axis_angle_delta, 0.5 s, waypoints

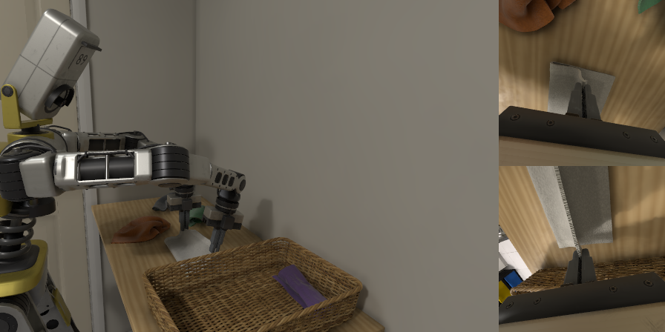R 495 -161 82, -27 -1 -96, 96 3 -27, 3. L 465 73 64, 0 0 -100, 100 4 0, 4. Base. Camera 181 -1028 532, 43 88 -21, 90 -43 4

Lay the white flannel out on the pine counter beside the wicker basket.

right position: 2.3 0.0 -2.7; rotation: -0.04 1.00 0.00 4.1; gripper: 0.0
left position: 1.8 0.1 -2.0; rotation: 0.60 0.75 0.28 0.1; gripper: 0.0
base: 0.0 0.0 0.0
